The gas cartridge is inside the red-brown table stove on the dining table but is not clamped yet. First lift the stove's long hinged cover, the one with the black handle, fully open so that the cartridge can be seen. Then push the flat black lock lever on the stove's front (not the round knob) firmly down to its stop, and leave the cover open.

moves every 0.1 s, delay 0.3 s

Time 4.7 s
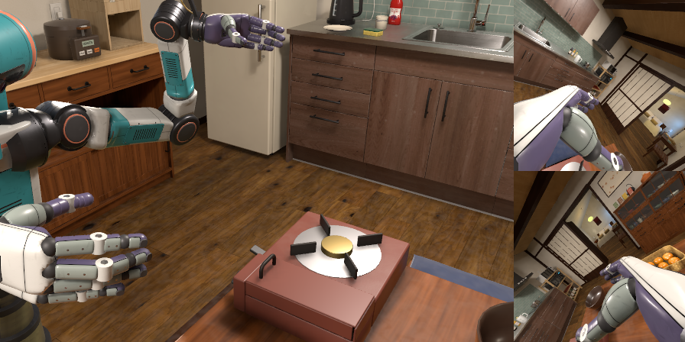C527 R462570355570514570570504429093t515490622i521603619m504605623r487605619l472601598e384640354 L504552511567519428426502432093t515510622i521397619m504395623r487394619l472399598e446621559

hold
L500505496503501499500t500496500i500503501m500504500r500504500l500502501
L501514489507503498500t500493500i500506502m500507500r500507500l500505503
L504523482511504498500t500490500i500509503m500510500r500510500l500507504
R499499500 L507530477514505497500t500489500i500510503m500511500r500511500l500506503
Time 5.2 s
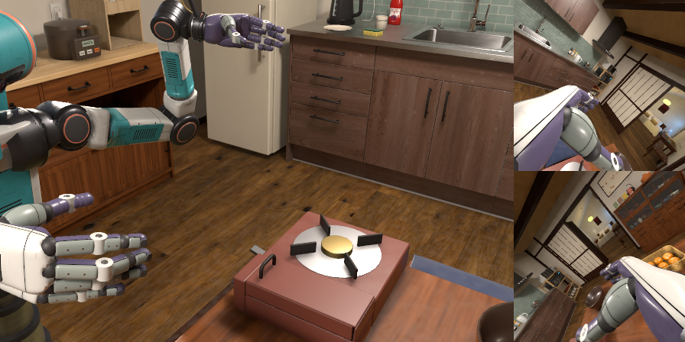C527 R462570355570514570570504429093t515490622i521603619m504605623r487605619l472601598e384640354 L504553510566520428426503433093t515509622i521397619m504396623r487395620l472399599e446621559

L509533475516506497500t500489500i500511502m500511500r500511500l501507503
L510534474517507497500t500489500i500511501m500511500r500511500l501508503
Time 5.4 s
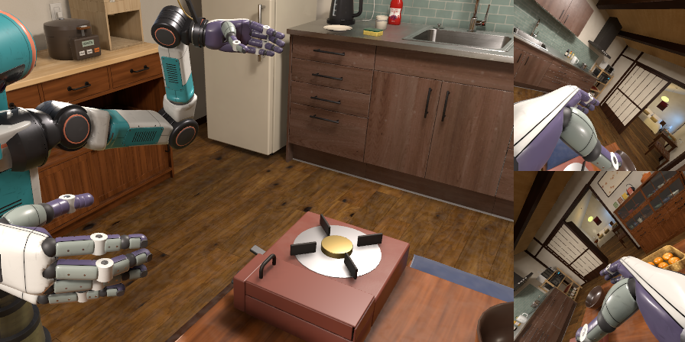C527 R462570355570514570570504429093t515490622i521603619m504605623r487605619l472601598e384640354 L505559506565525428424510436086t515503622i521402621m504402623r488401620l472403601e445625558

L510535474517507496500t500490500i500511501m500511500r500511500l501509503
L511535474516507496500t500493500i500511500m500511500r500511500l500510503e489511502
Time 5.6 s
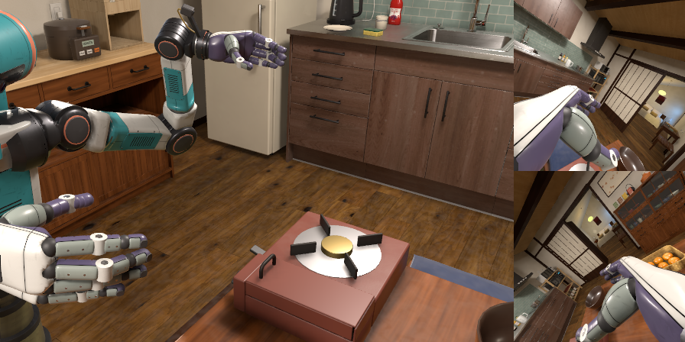C527 R461570355570514570570504429093t515490622i521603619m504605623r487605619l472601598e384640354 L507567501562532428422520441072t515496622i521409622m504409623r488409620l472407603e444629557

L512534473516507497500t500494500i500505500m500505500r500504500l500510502
L511534472516506497500t500495500i500502500m500505500r500504500l500503501
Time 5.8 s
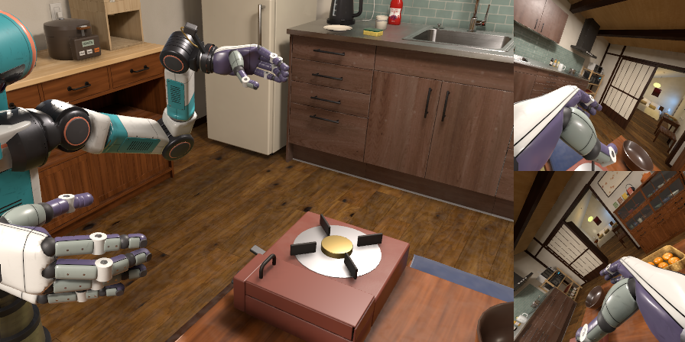C527 R461570355570514570570504429093t515490622i521603619m504605623r487605619l472601598e384640354 L509575495559540430420530449059t515490622i521416623m504416623r488415620l473413605e442633557

L509535472516506496500t500495500i500503500r500503500l500503501
L508535471517507496500t500497499i500507499m500504499
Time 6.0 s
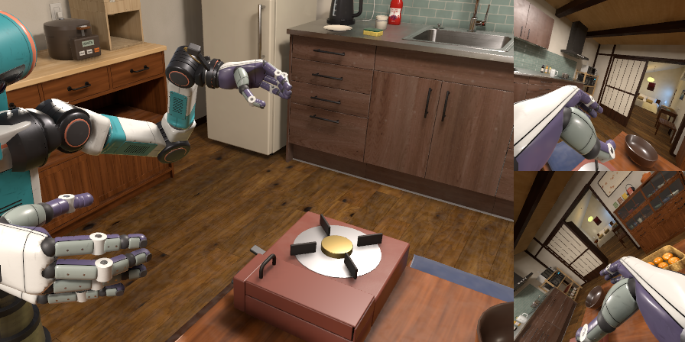C527 R461570355570514570570504429093t515490622i521603619m504605623r487605619l472601598e385640354 L512583489557547432418538457049t515486622i521422623m504421623r488421620l472419607e440634558

L506535470517507497500t500503500i500501500m500501500l500499500
L503535469516506497500t500501500i500499500l500501500e505485504
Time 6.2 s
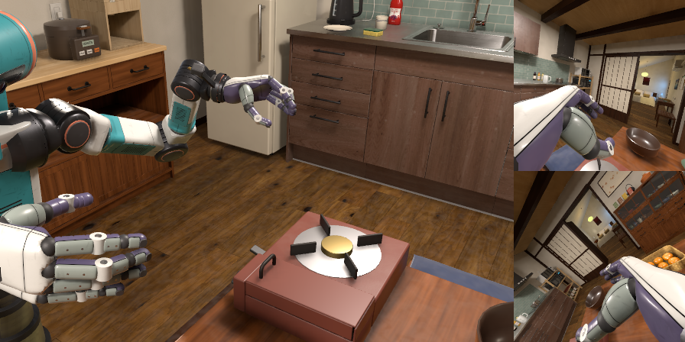C527 R461570355570514570570504429093t515490622i521603619m504605623r487605619l472601598e385640354 L514591482555553436417545466045t515483622i521422623m504423623r488422620l472420607e439634558

L500535470516506496500t500498500i500500501m500501500e506483504
L497535471516506496500t501485497i500508499m500504499e509481502
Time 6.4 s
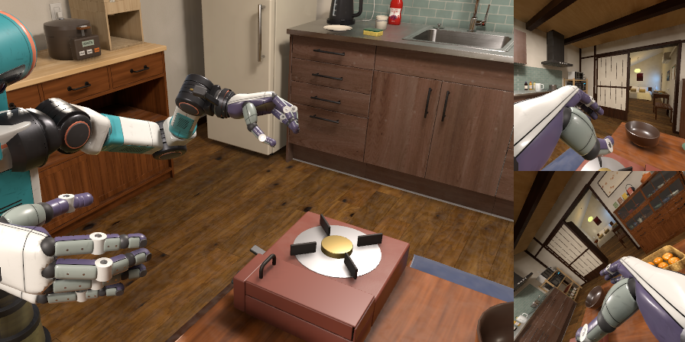C527 R461570355570514570570504429093t515490622i521603619m504605623r487605619l472601598e385640354 L515599475553560441417551478041t515482622i521426623m504425623r488424620l472421607e439632559

L495536471516507497500t500498500i499500500m499500500l500499500e513477500
L493536471516507497500i500498499m500499500l500501500
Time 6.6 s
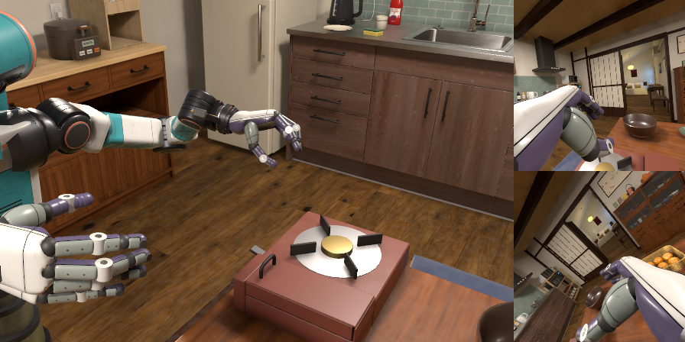C527 R461570355570514570570504429093t515490622i521603619m504605623r487605619l472601598e384640354 L515608469553566446418556488043t515483622i521424623m504424623r488424620l472422607e441628560

L493537474516506497500i500495500l500501500
L493537477517506497500l500501500
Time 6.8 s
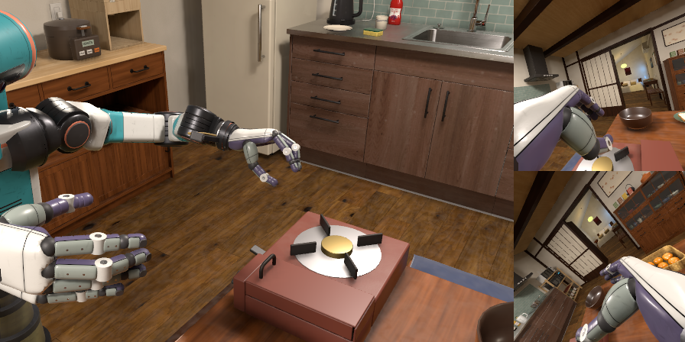C527 R461570355570514570570504429093t515490622i521603619m504605623r487605619l472601598e384640354 L514616462552571453419559500032t516475621i521429623m504427622r488424620l472422607e444623560

L494535479515506497500
L497532482513506498500
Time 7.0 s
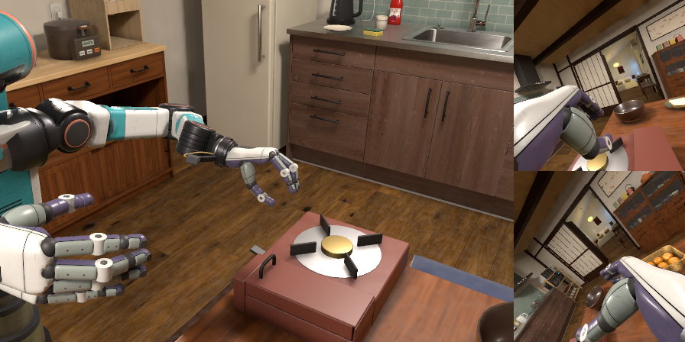C527 R461570355570514570570504429093t515490622i521603619m504605623r487605619l472601598e384640354 L513623458552574458421560508039t515479622i521426623m504425623r488424620l472422607e446620560

L499527486511505498500
L501522490509504498500
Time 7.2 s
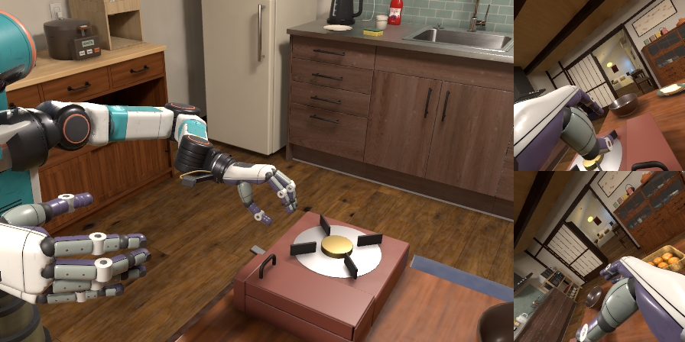C527 R461570355570514570570504429093t515490622i521603619m504605623r487605619l472601598e384640354 L511633452553578466424561522041t515480622i521424623m504425623r488424620l472423607e450623555

L501514494506503499500
L500505497
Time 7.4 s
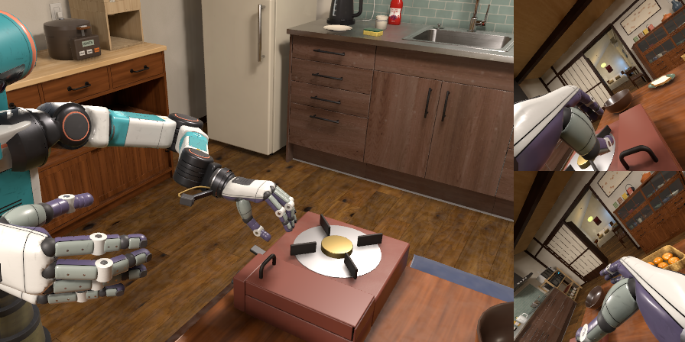C527 R461570355570514570570504429093t515490622i521603619m504605623r487605619l472601598e384640354 L511639449553580472426560530041t515480622i521424623m504425623r488424620l472423607e451628551

hold
hold
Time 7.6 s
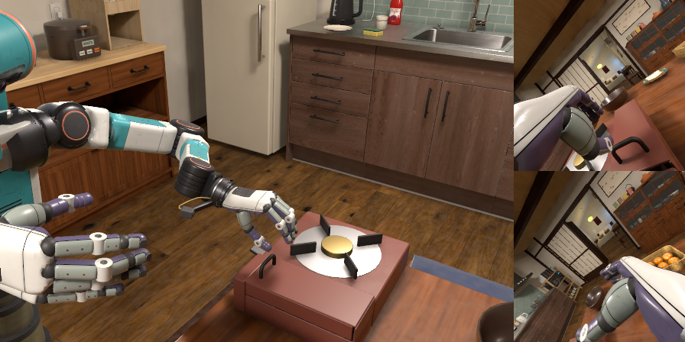C527 R461570355570514570570504429093t515490622i521603619m504605623r487605619l472601598e384640354 L512643448553581474427559535041t515480622i521424623m504425623r488424620l472423607e452630550

hold
hold
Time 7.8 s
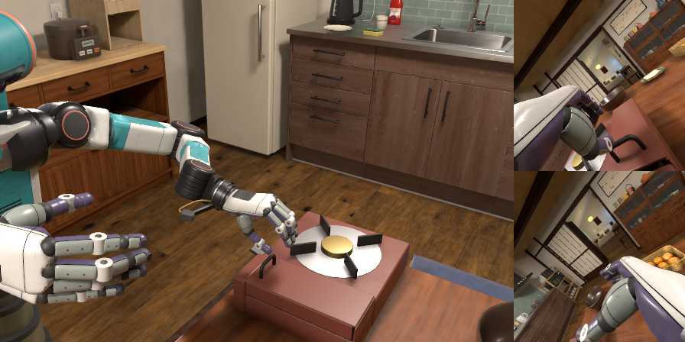C527 R461570355570514570570504429093t515490622i521603619m504605623r487605619l472601598e384640354 L512643448553581474427559535041t515480622i521424623m504425623r488424620l472423607e452631549

hold
L500499501
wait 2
L498500501t500499500i500499500r500501500l500504501
L492504500t500496500i500503500m500503500r500505500l500510501
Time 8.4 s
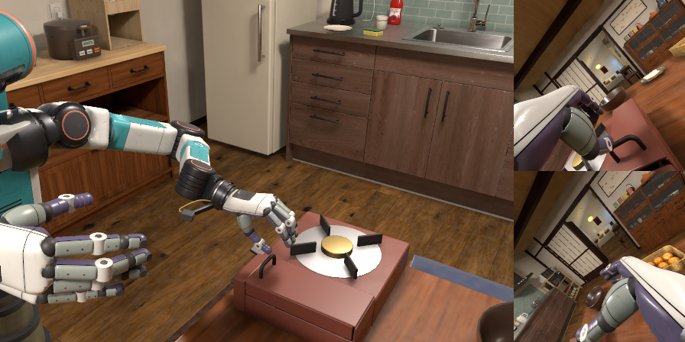C527 R461570355570514570570504429093t515490622i521603619m504605623r487605619l472601598e384640354 L512643448553581474427559535041t515480622i521424623m504425623r488424620l472423607e452630550

L485509498t500495500i500504500m500504500r500506500
L485516496t500495500m500504500r500506500l500505500
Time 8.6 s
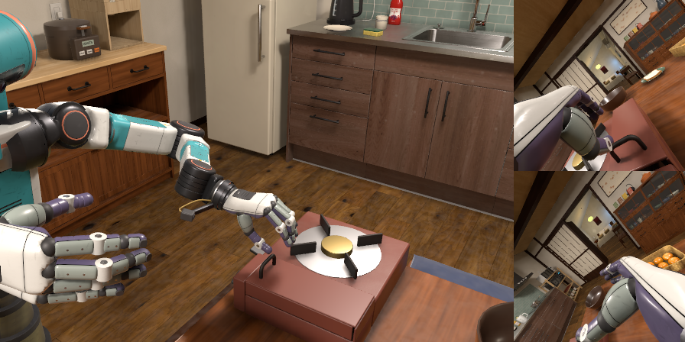C527 R461570355570514570570504429093t515490622i521603619m504605623r487605619l472601598e384640354 L512643448553581474427559535041t515480622i521424623m504425623r488424620l472423607e452630550

R500500500 L490522495t500496500i500504500m500504500r500506500
R500500500 L496518496t500496500m500504500r500506500l500501500
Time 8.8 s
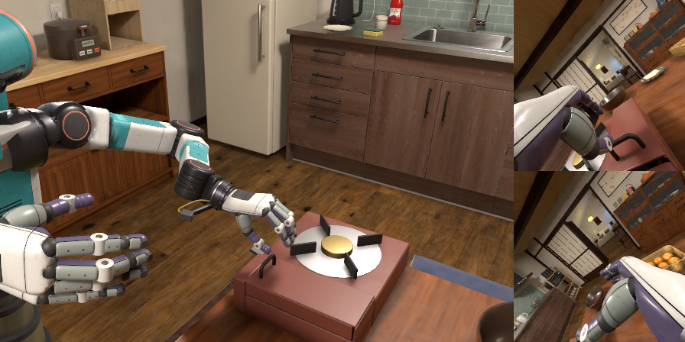C527 R462570355570514570570504429093t515490622i521603619m504605623r487605619l472601598e385640354 L509644448553581475427559535038t515478622i521425623m504426623r488427620l472429608e450632550

L501511497t500496500i500503500m500504500r500506500l500505500
L502505498t500496500i500503500m500504500r500506500
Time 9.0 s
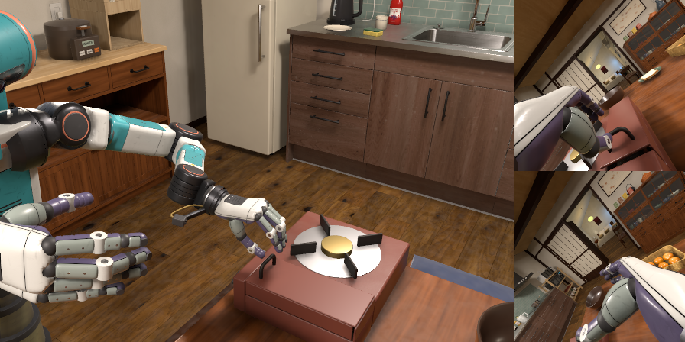C527 R461570355570514570570504429093t515490622i521603619m504605623r487605619l472601598e384640354 L506649447553581474427559535032t515475622i521428623m504429623r488430620l472432608e449635549

Lt500495500i500503500m500504500r500506500l501507500
L500499501t500496500i500503500m500504500r500506500l501506500
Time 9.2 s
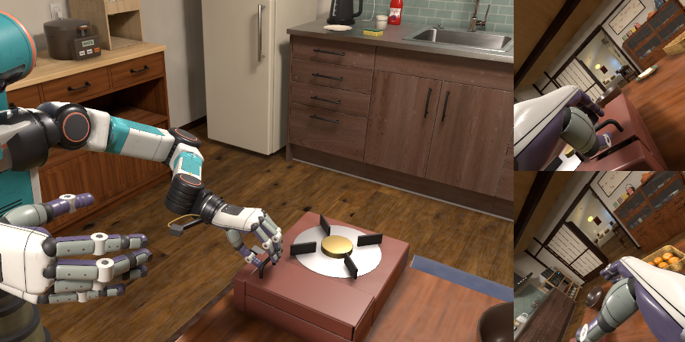C527 R462570355570514570570504429093t515490622i521603619m504605623r487605619l472601598e384640354 L506652446553581474427559535028t515473622i521430623m504431623r488434620l472432608e448637548

L500499501t500495500i500503500m500504500r500506500l500506499
Lt500495500i500503500m500504500r500506500l500506499
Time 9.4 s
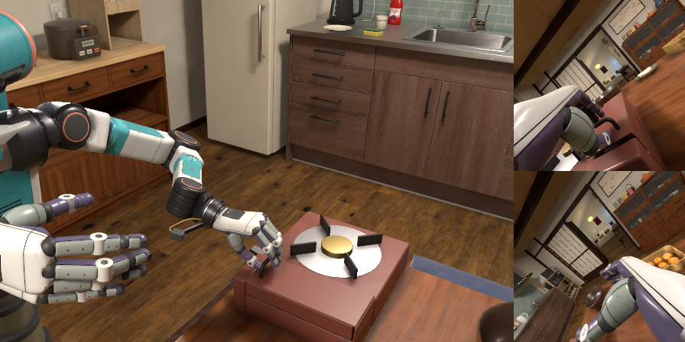C527 R462570355570514570570504429093t515490622i521603619m504605623r487605619l472601598e384640354 L506653446553581474427559535023t515471622i521432623m504434623r488438620l472436608e448638548

Li500504500m500504500r500501499
Lt499496500i500504500m500504500l500501500
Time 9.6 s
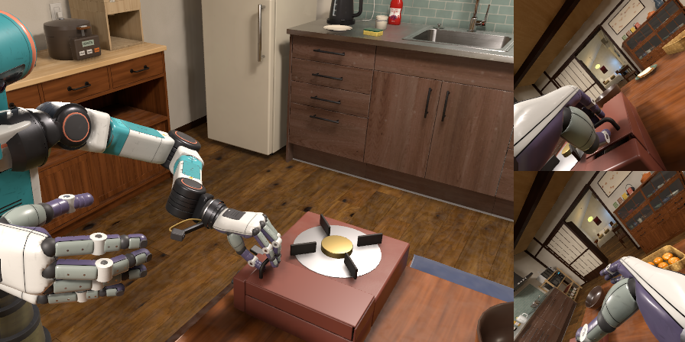C527 R461570355570514570570504429093t515490622i521603619m504605623r487605619l472601598e384640354 L506653446553581474427559535018t515468622i521434623m504436623r488441620l473440608e448638548

Lt499496500i500504499m500504500
Lt500495500i500504499m500504500l500501500
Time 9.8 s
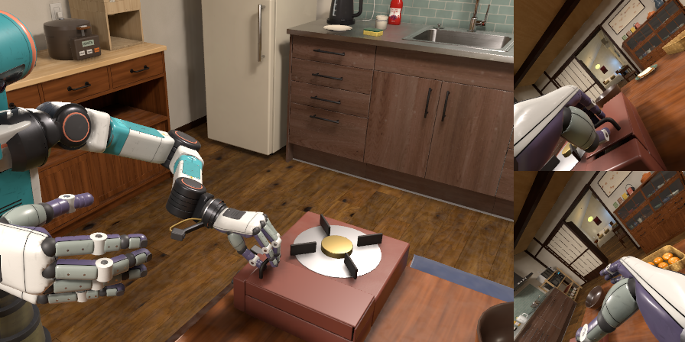C527 R462570355570514570570504429093t515490622i521603619m504605623r487605619l472601598e384640354 L506653446553581474427559535013t516465622i521435623m504439623r487442621l472444607e448638548

L500498500t500495500m500504501l500501500
L501491499501500502500t500495500i500500501m500505500
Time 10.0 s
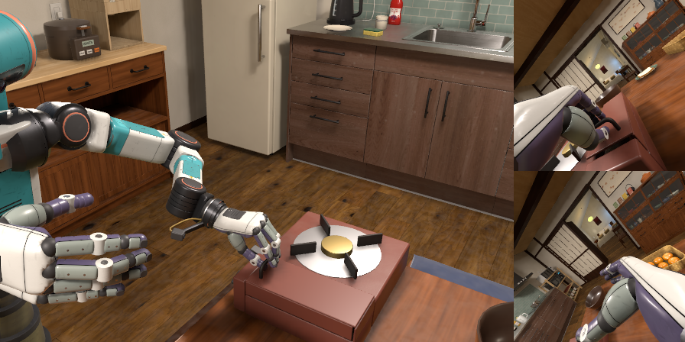C527 R462570355570514570570504429093t515490622i521603619m504605623r487605619l472601598e384640354 L506653446553581474427559535010t515464622i521437623m504441623r487441620l472445607e448638548

L503482498502500503500t500500499m500499500l500501500
L506472496503499505500
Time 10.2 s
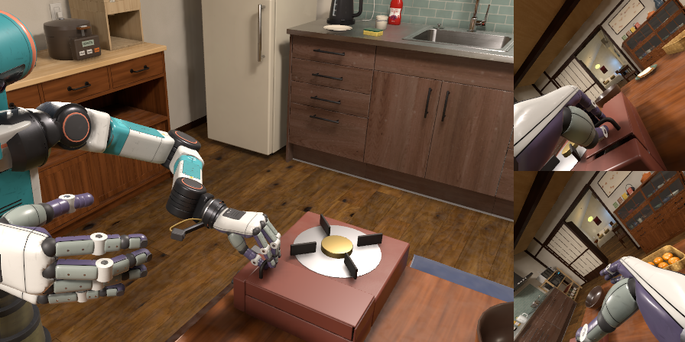C527 R462570355570514570570504429093t515490622i521603619m504605623r487605619l472601598e384640354 L506653446553581474427559535004t515461622i521440622m504443623r487441620l472445607e448638548

L509465494504499507500t500499499i500502500
L512463492505500508500i500504499e525487479
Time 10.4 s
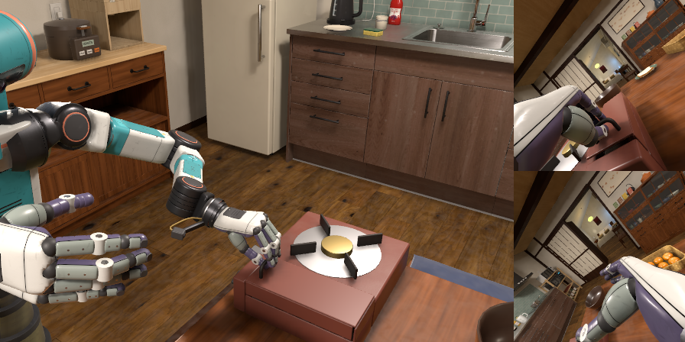C527 R462570355570514570570504429093t515490622i521603619m504605623r487605619l472601598e384640354 L507651445551582475426557536003t515461623i521440622m504445624r487442619l472446607e450636547

L515464491505501508500t500499500i500505499
L517466490505500507500
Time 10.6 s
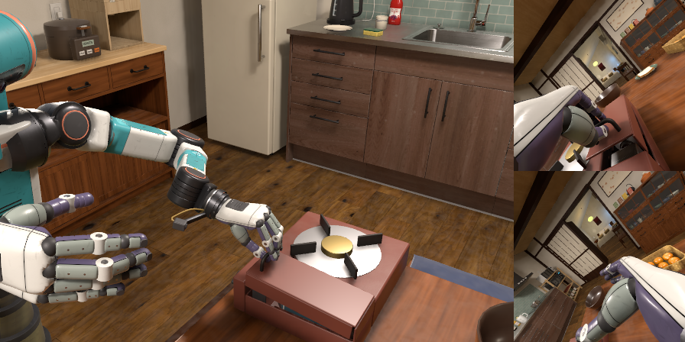C527 R462570355570514570570504429093t515490622i521603619m504605623r487605619l472601598e384640354 L508644444548585478423553537005t515462622i521440622m504443623r487442619l472446607e455634543

L519468488505500507500i500503499
L521470486505500507500i500503499
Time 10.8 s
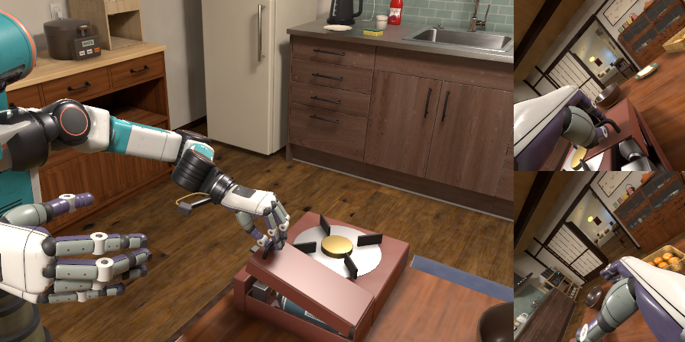C527 R462570355570514570570504429093t515490622i521603619m504605623r487605619l472601598e384640354 L511636443542589481420546539004t514462623i521443622m504443623r487442619l472446607e461631538

L522472486504500507500t501492497i500501499m500502499l500501500
L524474485504500507500t502487495i500503499m500504498r500501500
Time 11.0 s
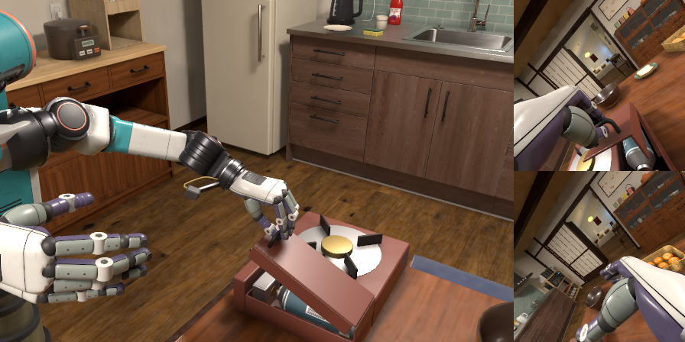C527 R462570355570514570570504429093t515490622i521603619m504605623r487605619l472601598e384640354 L515629440537592485418540540003t514462623i521445621m504443623r487442619l472446607e466630530

L526476483505500507500t502483493i500505499m500505498
L528478482505500507500t502488495i500507498r500501500
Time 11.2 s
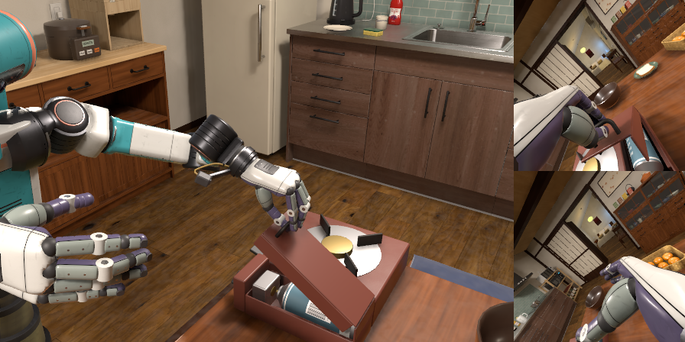C527 R462570355570514570570504429093t515490622i521603619m504605623r487605619l472601598e384640354 L520623437532594489416534542002t514462623i521447620m504443623r487442619l472446607e471627521

L528481481504500507500i499508497r500502499
L529484481504500507500i499509497m500503499
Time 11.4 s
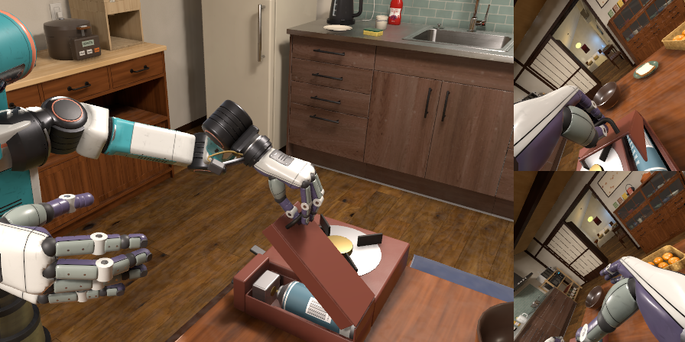C527 R462570355570514570570504429093t515490622i521603619m504605623r487605619l472601598e384640354 L525617434526596492414527543000t515457621i521446621m504445622r487443619l472447607e475623512

L530487480504500507500t502489496i499509497l500501500
L528490482504500506500
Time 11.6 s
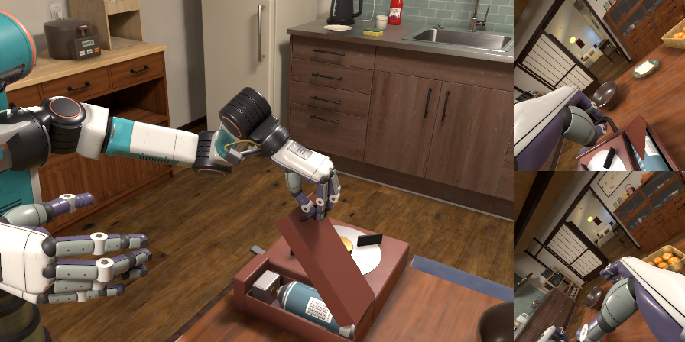C527 R462570355570514570570504429093t515490622i521603619m504605623r487605619l472601598e384640354 L532613430520598496413520544000t515456621i522446621m504446622r487443619l472447607e478618503

L524493484504500504500
L520496487503500503500
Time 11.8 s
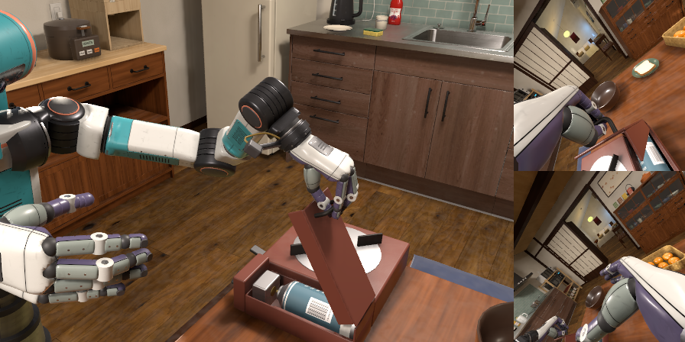C527 R462570355570514570570504429093t515490622i521603619m504605623r487605619l472601598e384640354 L538610425514599499412513545000t515456621i521446621m504446622r487444619l472447607e480612494

L516497489502500502500
L509498493501500501500
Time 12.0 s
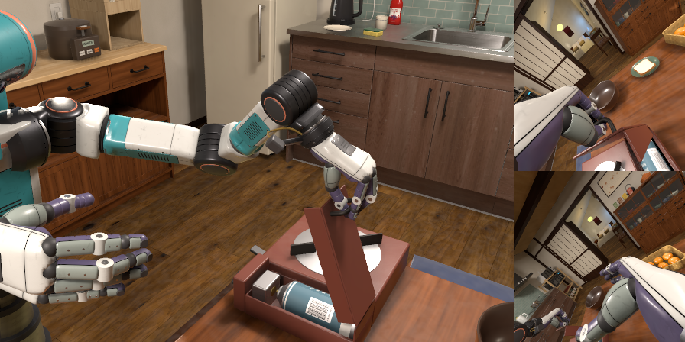C527 R462570355570514570570504429093t515490622i521603619m504605623r487605619l472601598e384640354 L544608422509600503411506546000t514457621i521447620m504447622r487444619l472448607e480607486

Lt503487495i499508497l500501500
hold
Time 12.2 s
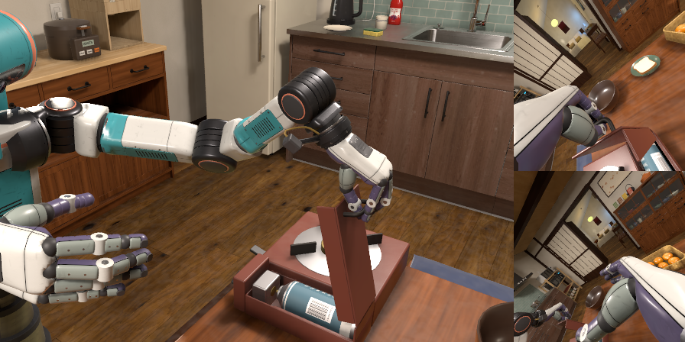C527 R462570355570514570570504429093t515490622i521603619m504605623r487605619l472601598e384640354 L548608419506600505411503546000t514457621i521447620m504447622r487444619l472448607e480603481

L500499500
Lt502490496i500507497
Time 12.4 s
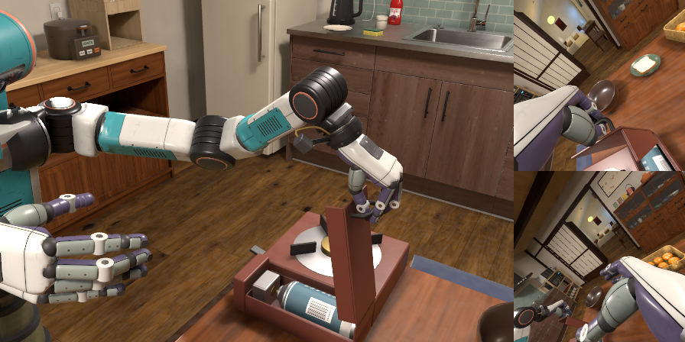C527 R462570355570514570570504429093t515490622i521603619m504605623r487605619l472601598e384640354 L549608418504600506411501546000t514457621i521448620m504447622r487444618l472448607e480601480

L502499499t501497499i500503499m500501500
L503499498t500501500i500499500m500499500r500499500l500499500
L504500498
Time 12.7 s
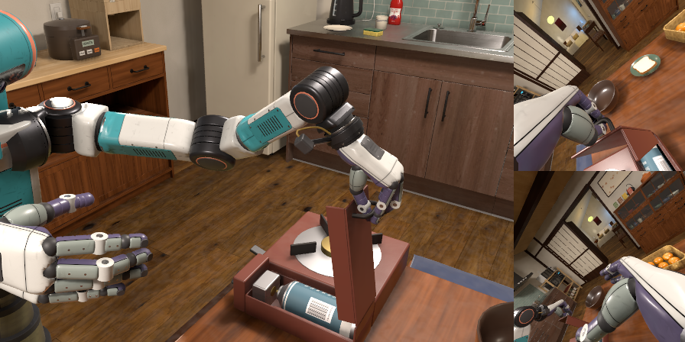C527 R462570355570514570570504429093t515490622i521603619m504605623r487605619l472601598e384640354 L549607418505600506411501546000t514457622i521447621m504447622r487444619l472449606e480602480

L504498498t500500499m500498500r500498500l500498500
L503491498t501500499i500498501l500498500
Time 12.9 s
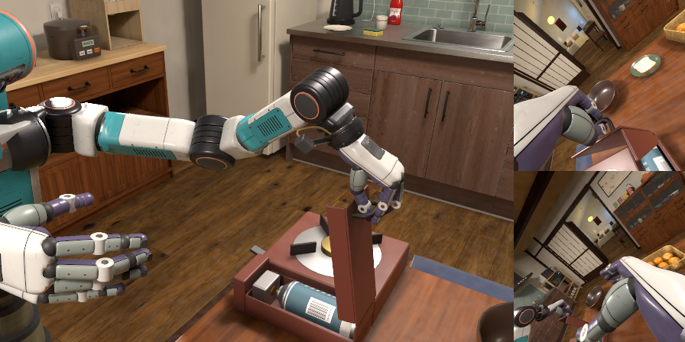C527 R462570355570514570570504429093t515490622i521603619m504605623r487605619l472601598e384640354 L550607418505600506411502546000t514458622i521447620m504447622r487444619l472449606e479601479

L501481498t500501499i500497501m500497500r500497500l500496501
L494471501499500499500t501504499i500493502m500493501r500493500l500493501
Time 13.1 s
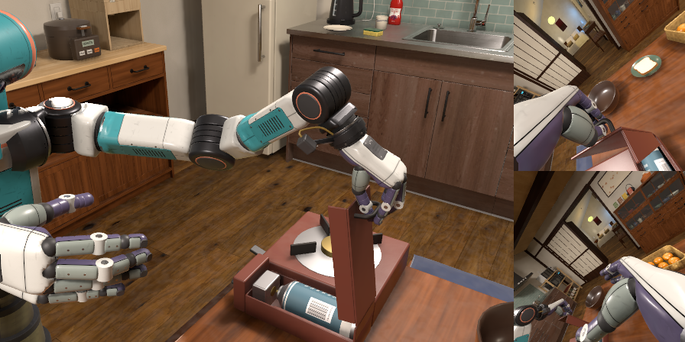C527 R461570355570514570570504429093t515490622i521603619m504605623r487605619l472601598e384640354 L551607417505600506411502546000t514460622i521446620m504446622r487443619l472448607e479600478

L487468506499500498500t501506498i500491502m500491500r500491501l499487501
L480478514498499497500r500492501l501489500
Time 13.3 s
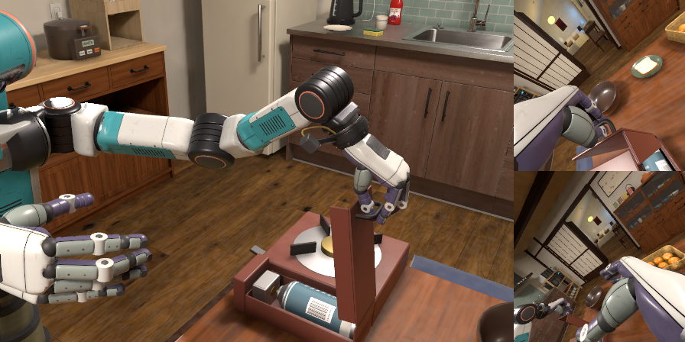C527 R462570355570514570570504429093t515490622i521603619m504605623r487605619l472601598e384640354 L552605416505600506411501546004t514463623i521445621m504444622r487442618l472447607e479597476

L475488519497499496500t501505500m500496500r500496501l501493500e505514531
L472498521496500494500r500499500l501497500
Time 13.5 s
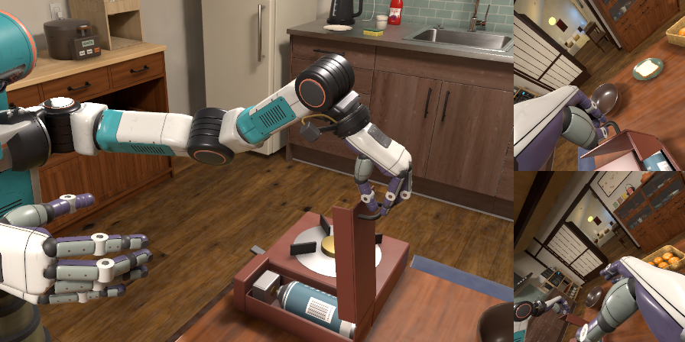C527 R461570355570514570570504429093t515490622i521603619m504605623r487605619l472601598e384640354 L550598417506600505411503546008t514464622i521441622m504441622r487438619l472443608e479595477

L471507520494501491500r500502500
L475516517493500489500
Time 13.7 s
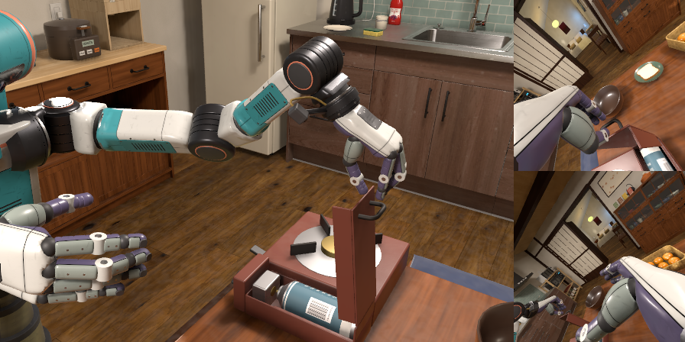C527 R462570355570514570570504429093t515490622i521603619m504605623r487605619l472601598e384640354 L545594420509600503411507545019t514469621i521436623m504435623r487433619l472435608e480598484

L480521513492500488500l500499500
L489525507491500487500l500498500
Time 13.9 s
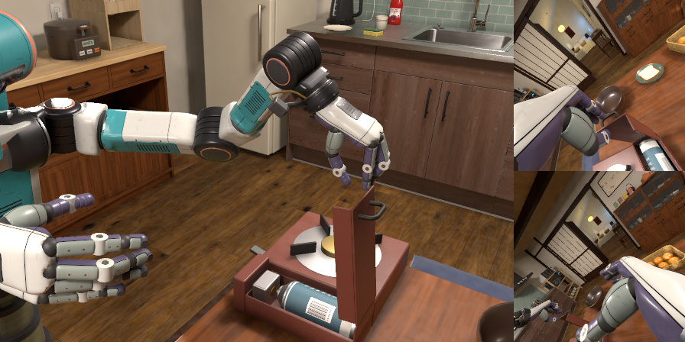C527 R462570355570514570570504429093t515490622i521603619m504605623r487605619l472601598e385640354 L539594425515599499412514545020t515470621i521436623m504435623r487433619l472433608e481605493

L498526501491500487500
L507522495492501488500
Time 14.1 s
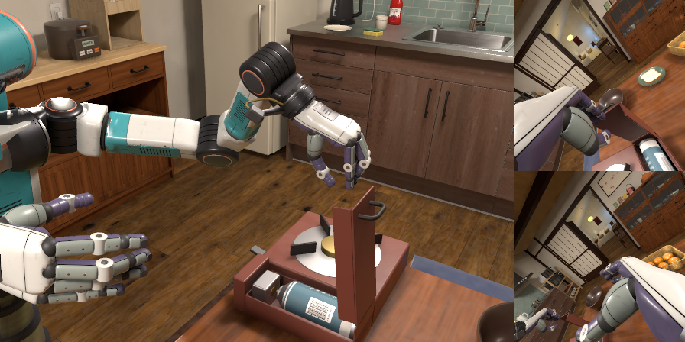C527 R462570355570514570570504429093t515490622i521603619m504605623r487605619l472601598e385640354 L534598428525597493414525544020t515470622i521435623m504435623r487434619l472433608e479613502

L515515490494501490500
L520507487496500493500
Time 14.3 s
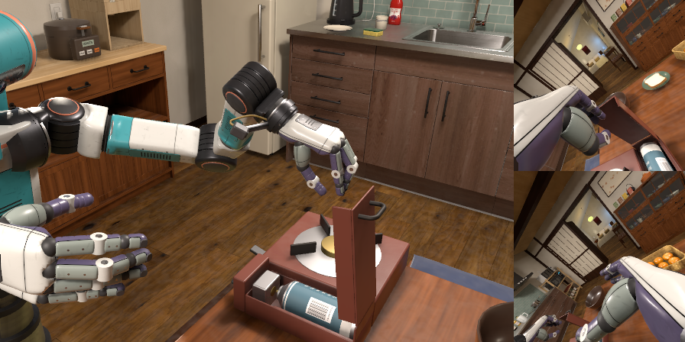C527 R461570355570514570570504429093t515490622i521603619m504605623r487605619l472601598e385640354 L533603429535593487417537541020t515470622i521435623m504435623r487434619l472431608e476621509

L521502486497500496500
L522500486497500496500
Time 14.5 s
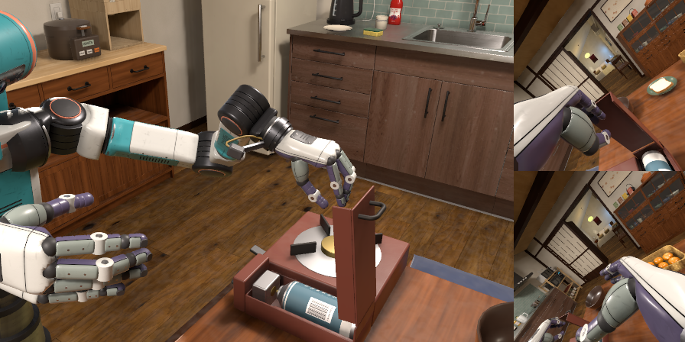C527 R462570355570514570570504429093t515490622i521603619m504605623r487605619l472601598e385640354 L536607427543588481421547540020t515470622i521435623m504435623r487435619l472431608e475625510

L522500486497500496500
L519501487498500496500
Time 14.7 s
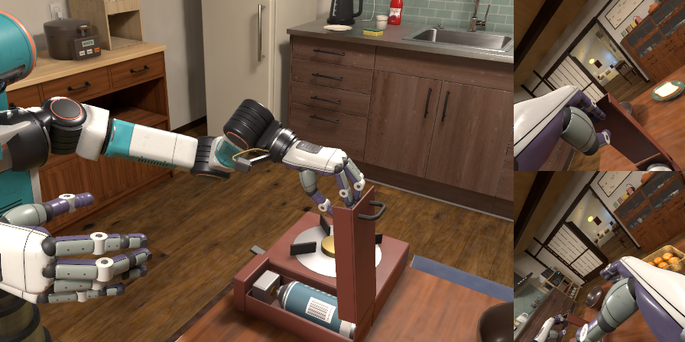C527 R462570355570514570570504429093t515490622i521603619m504605623r487605619l472601598e385640354 L541608424547586479423551538020t515470622i521435623m504435623r487435619l472431608e475625507

L516502490498500496500
L512502493498500497500
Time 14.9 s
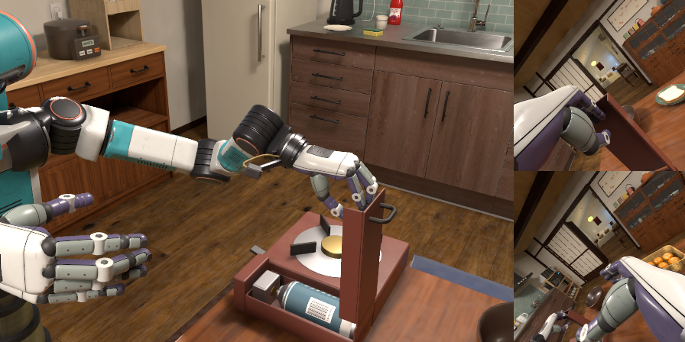C527 R462570355570514570570504429093t515490622i521603619m504605623r487605619l472601598e385640354 L546609420549584477424554537020t515470622i521436623m504435623r487435619l472431608e476626504

L509501494
L504500496499500499500
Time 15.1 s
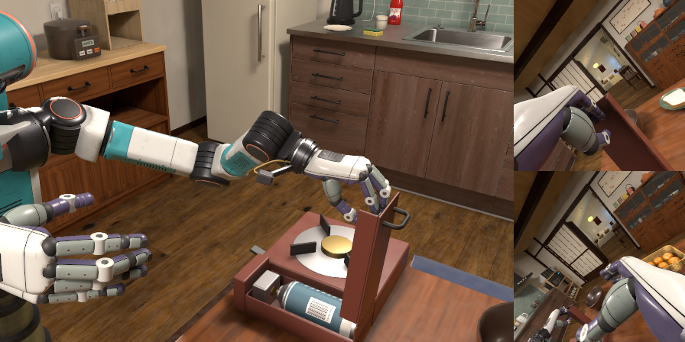C527 R462570355570514570570504429093t515490622i521603619m504605623r487605619l472601598e385640354 L550609417551582476426557537020t515470622i521436623m504435623r487435619l472431608e476626501

hold
L500500501i500498500
